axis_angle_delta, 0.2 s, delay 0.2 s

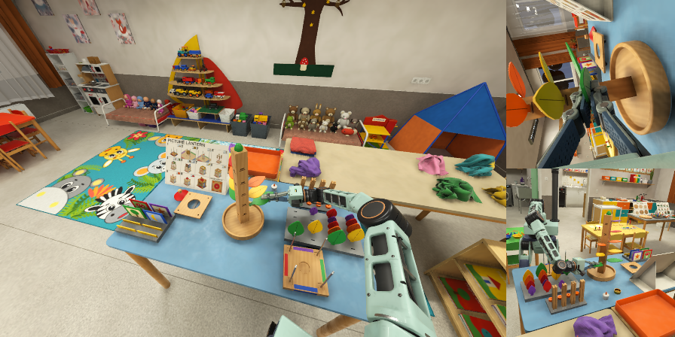R 498 420 132, -44 88 -18, 19 -11 -98, 3. Base. Camera -8 180 793, 65 40 -64, 52 -85 0

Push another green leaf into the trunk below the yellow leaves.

position: -1.5 0.9 -0.4; rotation: 0.09 -0.02 1.00 0.5; gripper: 0.0
base: 0.0 0.0 0.0
